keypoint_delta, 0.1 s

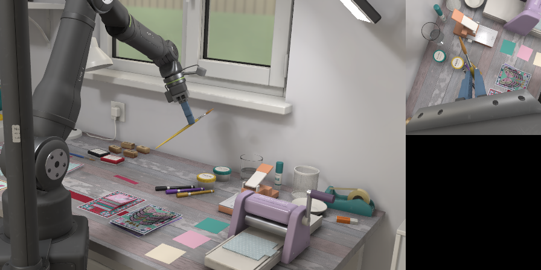R -20 376 1538, 41 91 -12, -2 -13 -99, 8. Camera 1386, 1 27 96, 100 -5 0

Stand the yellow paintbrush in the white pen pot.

R539497486522487488517491504
